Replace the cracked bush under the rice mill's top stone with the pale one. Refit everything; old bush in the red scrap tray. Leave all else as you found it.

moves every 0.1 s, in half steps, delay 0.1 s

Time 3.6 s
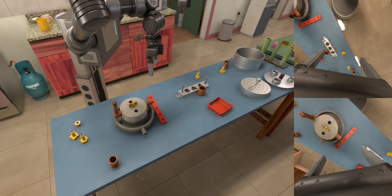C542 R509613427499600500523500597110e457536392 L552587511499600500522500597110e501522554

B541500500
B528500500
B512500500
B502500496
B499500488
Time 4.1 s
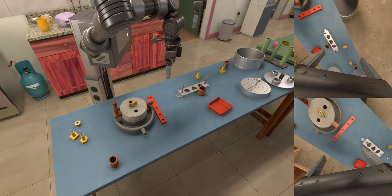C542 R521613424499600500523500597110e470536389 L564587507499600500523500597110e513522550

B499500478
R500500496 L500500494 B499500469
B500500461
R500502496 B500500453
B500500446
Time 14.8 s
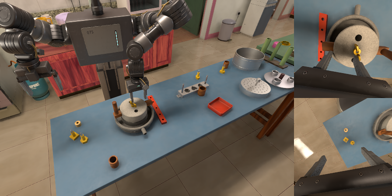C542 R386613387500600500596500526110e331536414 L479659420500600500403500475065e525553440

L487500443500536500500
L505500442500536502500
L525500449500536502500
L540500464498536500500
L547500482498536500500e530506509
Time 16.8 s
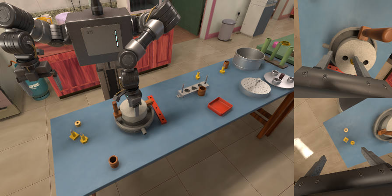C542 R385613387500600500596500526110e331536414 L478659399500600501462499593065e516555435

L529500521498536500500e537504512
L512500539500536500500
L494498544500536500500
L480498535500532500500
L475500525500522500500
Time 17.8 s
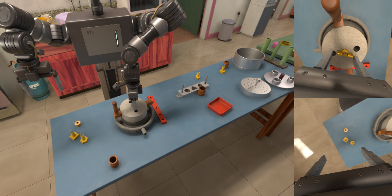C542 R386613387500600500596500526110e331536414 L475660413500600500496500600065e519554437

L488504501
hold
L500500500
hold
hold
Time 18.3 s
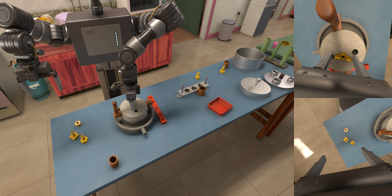C542 R386613387500600500596500526110e331536414 L474661413500600500496500600065e518555436

L500500500500500500460
L500500500500500500460
L500500500500500500460
L500500500500500500460
L500500500500500500490
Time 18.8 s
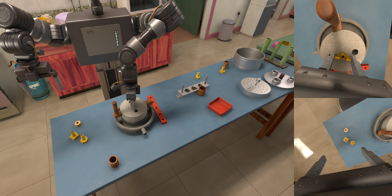C542 R386613387500600500596500526110e331536414 L473661413500600501496499600048e518555436

L500500500500500500490
L500500500500498500490
L500498500500484500500
L500496500500468500500
L500496500500460500500
L500494500500460500500
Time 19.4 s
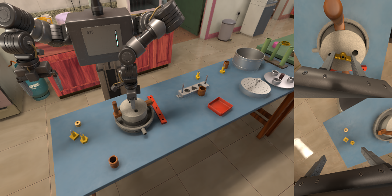C542 R386613387500600500596500526110e331536414 L473660413500600501480499598048e519555436

L500494500498460500500
L500496502500464500500
L500498502500478500500
hold
L500500500
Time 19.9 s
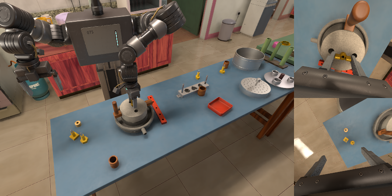C542 R386613387500600500596500526110e331536414 L473659413500600500453500588048e520556436

hold
L500496500
L504482496500502500500e500482508
L515470489500504500500e505472514
L538472470500508500500
L559482451500512500500
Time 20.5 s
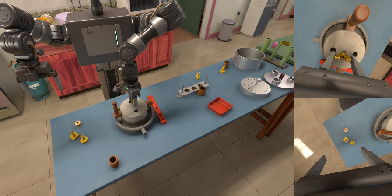C542 R385613387500600500596500526110e331536414 L476655411500600500455500590048e522552439

L573496438500514500500
L577504434500516500500
L577512434498516500500e522530497
L571522435498516500500e522548491
L567542443500516498500e513560483
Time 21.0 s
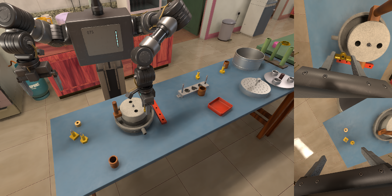C542 R386613387500600500596500526110e331536414 L495656394499600500468499595048e528558439

L561560449500514498500e509570480
L546578460498514500500e505576480
L531588472498516500500e499582480
L519590483498516498500e499582484
L508588492498512498500e497572488
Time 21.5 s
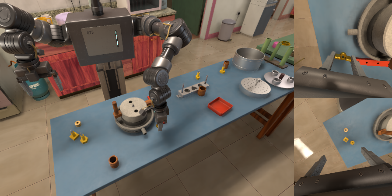C542 R386613386500600500596500526110e331536414 L509677382500600501484499599048e529579434

L502570498500508500500e494550492
L500546500500506500500
L498528500
L498518502
hold
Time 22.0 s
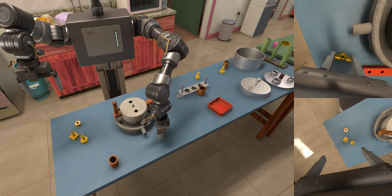C542 R386613387500600500596500526110e331536415 L509689382500600500489500599048e527588432

L500506502
hold
hold
L500504502
L500502502500500500517
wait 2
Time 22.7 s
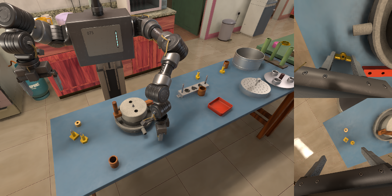C542 R386613387500600500596500526110e331536415 L509690382500600500489500599062e527588432

hold
R502500502500496500460 L500494500500498500500
R516502505500480500460e514480503 L500478500500494500500
R532506508500460500460e530474503 L500462500500484500500
R551508513500434500460e542482496 L500452504500452500500
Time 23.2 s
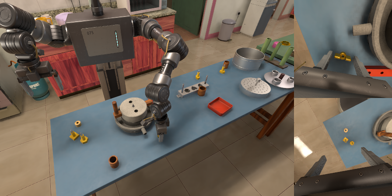C542 R388613387500600500593500537095e334533415 L509686382500600500485500599065e528585432

R565512517500414500465e553492489 L498448510500422500491
R573514518500404500500e561490487 L495442516500408500500
R575516518500402500500e565492489 L493446524500404500500
R575514518500400498500e566492493 L491448530500402500500
R575514518500400498500e568494495 L488452535500402500500e525472519
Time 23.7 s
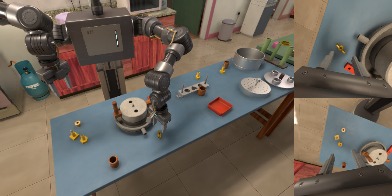C542 R408617392500600500526500596053e351530412 L508671387500600500416500554056e535580437

R575514518500400500500e570494498 L486456541500402500500e521456519
R575514520500400500500e572496500 L484462543500402500500e517454521
R573516518500400498500e570498503 L484466547502402502500e517464519
R573518518500400498500e570498505 L484470549502402502500e517464521
R573520518500400500500e572500508 L483472551500404500500e517472519
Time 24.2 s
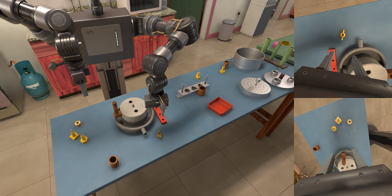C542 R427621396500600501444499583053e371529412 L504661398500600500404500474056e540569442

R571522518500400500500e574504510 L481474553500404500500e515474519
R569528517500400498500e572508512 L481478553502402500500e513474519
R565534515500402498500e568510511 L481480553502402500500e511482517
R557542513498404498500e566516509 L479482553500402500500e509474516
R548548510498410498500e556520507 L481486553500404500500e507474514
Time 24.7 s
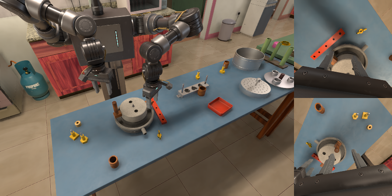C542 R446629400499600501400499504053e391532415 L499655412500600500461500408056e544562447

R530544507500426498500 L481496555502404502500e509492510
R514534503500450500500 L484508549502410502500e510508504
R504526500500472500500 L488518531502428500500
R500520500500488498500 L493522514500450500500
R498510500 L496520506500472500500
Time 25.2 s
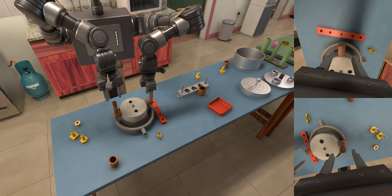C542 R452639402500600500411500454053e397536415 L495657424500600500541500409056e546564448

L498516502502488500500
L500510502
hold
hold
hold
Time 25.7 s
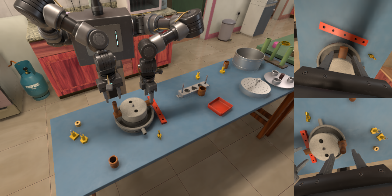C542 R451640402500600500411500454053e397536415 L495659424500600501546500411056e546566447

R500522500 L500518498
R500546500 L500536498
R500564500e511552471 L500540498
R502570498e512560467 L500538500
R500564500e513552475 L500528500
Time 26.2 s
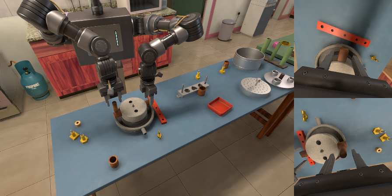C542 R451651402500600500411500454053e399546409 L495666424500600501545501411056e545572445

R498550502e507544480 L498516500
R498532502e501536482 L498506502
R500520502e499528486 L500502502
Re500514494
hold
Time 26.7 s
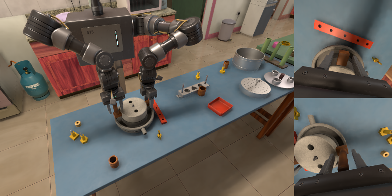C542 R451661402500600500411500454053e400554405 L495670424500600501545500411056e545574445

hold
R498500500500500500460 L500500502498500500460
R498500500500500500460 L498500500498500500460
R500500500500500500460 L498500500500500500460
L500500500500500500460
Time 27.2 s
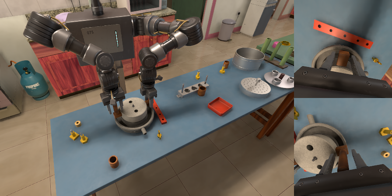C542 R451661402500600500411500454053e400554405 L495670424500600500545500411030e545574445

R500500500
hold
hold
R500500500500500500460
R500500500500500500472
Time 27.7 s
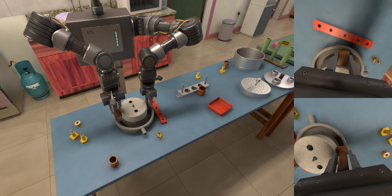C542 R451661402500600500411500455022e400554405 L495670424500600500545500411030e545574445

hold
R500496500 L500496500
R500482500 L500480500
R500460500 L500460500
R500432502 L498432502e501446516
R498414502 L498414500e499434520
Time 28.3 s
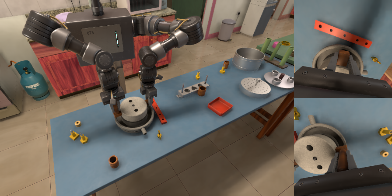C542 R451656401500600501411500455022e398549407 L495665424500600501545501411030e546568446

R492410496 L492410494e493436518
R485420485 L485420483500500500500e485444511
R468438462 L468438460e462460490
R453464442 L453462442e437460475
R445488431 L443488433e428476464
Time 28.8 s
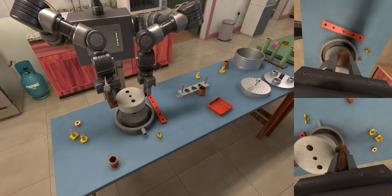C542 R447637396500600501411500455022e389539409 L491646418500600500545500411030e537555446

R443502429 L443502429e428498458
R445510433e461526472 L445512433e430514456
R449514437e462536468 L449516437e430520458
R451520437e464540468 L449520437e430524460
R449522437e466546468 L447524437e426526464
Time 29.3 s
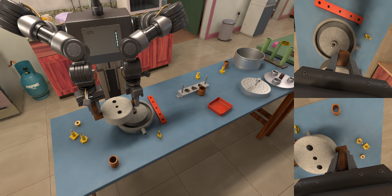C542 R432641377500600501411500454022e378546402 L476649399500600501545501411030e518558435

R449528439e469548470 L447530437e424532466
R451534441e473550473 L449534439e427544468
R455542446e479552475 L455542444e427552470
R460550450e483558477 L460550450e429554476
R466558458e489564477 L466560458e435558481
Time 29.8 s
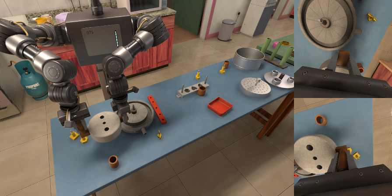C542 R417654359500600501411500454022e371561395 L461662381500600501545501411030e497571426

R474564469e495560482 L472566467e443560485
R481570479e503556486 L481570479e454560490
R491566490e505556488 L491566490e470556495
R496552498e502552490 L496554498e484544497
R500534502 L500536500e492524498
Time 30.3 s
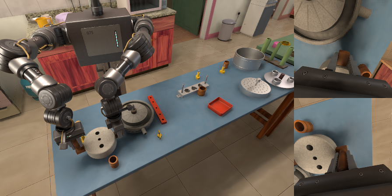C542 R412671353500600501411500454022e370577391 L456680375500600501545501411030e486586424

R500520504 L500522504
R502510504 L500510504
R500502504500502500500 L500502504
hold
hold
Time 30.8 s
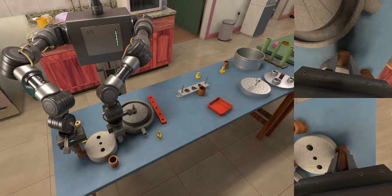C542 R412676353500600500411500454022e371579390 L456685375500600500545500411030e485589424

R500500502 L500498502
R500502502500502500530 L500502500500500500526
hold
hold
hold
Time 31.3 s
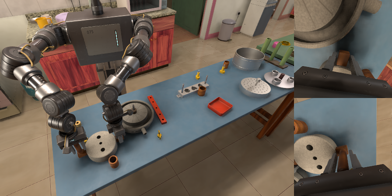C542 R412676353500600500411500455052e371580390 L456685375500600500545500411056e485589424

hold
hold
R500496502 L500494502
R500478500 L500476502
R500456500 L502454502
R500436500 L507430514500500500503
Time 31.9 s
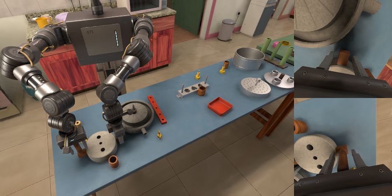C542 R412672353500600500411500455052e370577391 L456680375500600500545500411056e486586424

R500424504 L514414531
R495428512 L521416551
R491444526500500500506 L531426568
R479472551 L536438578e585438526
R466496574 L538448584e583448530
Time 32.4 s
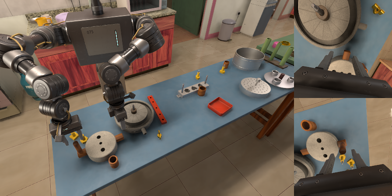C542 R410657359500600500411500455058e362566393 L463660389500600499545499411059e505568428

R460512588 L538460590e580462532
R457518592 L539476592e575474532
R459520592e442502507 L534508580
R461522590e450504507 L527538561
R462530588e458510506 L516552537
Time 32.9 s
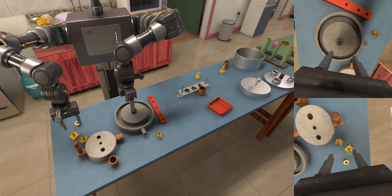C542 R400660381500600499411500455058e345566395 L472656409500600499545499411059e523564435

R462538584e464522502 L507548516
R466548574 L502534504
R471556561 L500522502
R482552539 L500510500
R493542518
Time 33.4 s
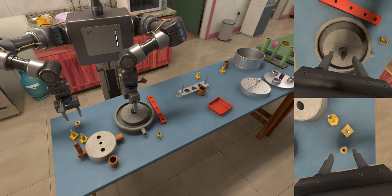C542 R391674401500600500411500455058e339575394 L473666413500600500545500411059e524570433

R498530506
R500520502
R500510502
hold
hold
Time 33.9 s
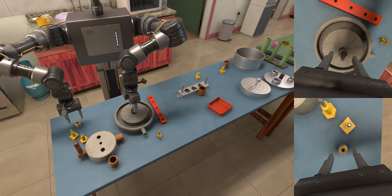C542 R391679402500600500411500455058e339579393 L473666413500600500545500411059e524570433

hold
R500518498 L500516500
R500538498 L500530502
R500544498 L500534500
R500538500 L500530500
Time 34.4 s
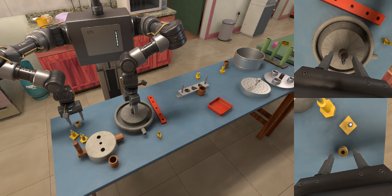C542 R391685402500600500411500455058e340584393 L473671413500600500545500411059e524574432

R500528502e510514497 L500522500
R500518502e506508498 L500514500
L500508502
hold
R500498498
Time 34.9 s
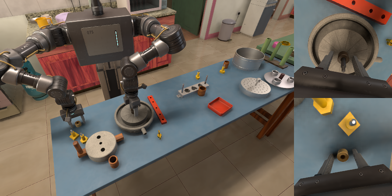C542 R391690402500600500411500455058e341587392 L473675413500600500545500411059e523577432

R500500500500500500460 L500500500500500500460
R500500500500500500460 L500500500500500500460
R500500500500500500460 L500498500500500500460
R500500500500500500460 L500498500500500500461
R500500500500500500460
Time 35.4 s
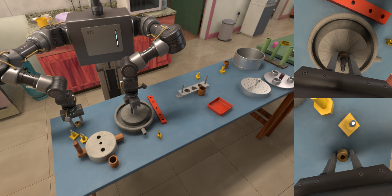C542 R391690402500600500411500455030e341587392 L473675413500600500545500411031e523577432

hold
R502496502 L500496502
R504480502 L500476502
R510458502 L500452502
R530438505 L500422500
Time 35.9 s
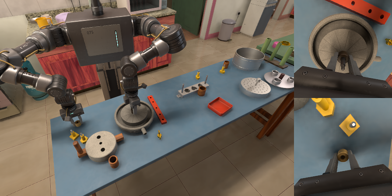C542 R392686402500600500411500455030e341584392 L473672413500600501545501411031e524574432

R552428511 L504408502e507430520
R569430513 L524408505498504500500
R581440514 L552432509500510500500
R589450514e584460500 L585466514500514498500
R595458515e590464504 L601498517500516500500
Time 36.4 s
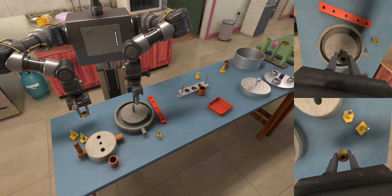C542 R410669405500600500411500455030e359571392 L483654415500600500539500408031e533561440

R597464513e590470508 L607510517500516500500
R596468511 L605512515500518500500
R593470513 L603510517500518498500
R595470515 L603510517500516498500e563512557
R597472515 L603510517500516500500e559514559
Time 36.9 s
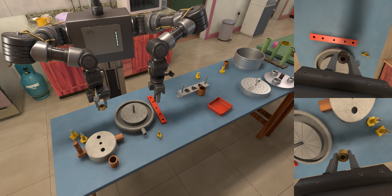C542 R437660408500600500411500455030e383565395 L512657419500600500524500403031e554564456

R597474513 L605510517500518500500e555512561
R597474513 L605510517500518500500e547510558
R595474513 L603512517500516498500e541514554
R591478513 L603510517500516498500e537512554
R585486512 L603510517500516500500e532512550
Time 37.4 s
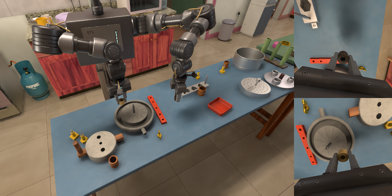C542 R464653412500600500411500455030e406562405 L541660423500600501508501400031e568567472

R564502509 L603510517498518500500e528510547
R538516506 L603510517498518498500e524516541
R516520503 L601508515500516498500e524528539
R502516498 L601510517500516498500e518526531
R498510498 L603510517500518498500e513514525
